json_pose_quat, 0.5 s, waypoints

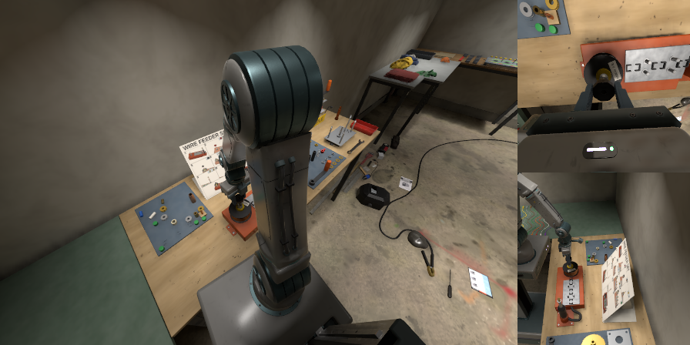R 374 -39 177, 0 0 -100, 19 -98 0, 39. Base. Camera -9 108 765, 57 -36 -73, -54 -84 0
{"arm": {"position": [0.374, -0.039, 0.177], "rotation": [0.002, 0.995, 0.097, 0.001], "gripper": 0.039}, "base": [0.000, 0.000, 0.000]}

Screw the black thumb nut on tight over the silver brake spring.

{"arm": {"position": [0.374, -0.039, 0.171], "gripper": 0.024}}
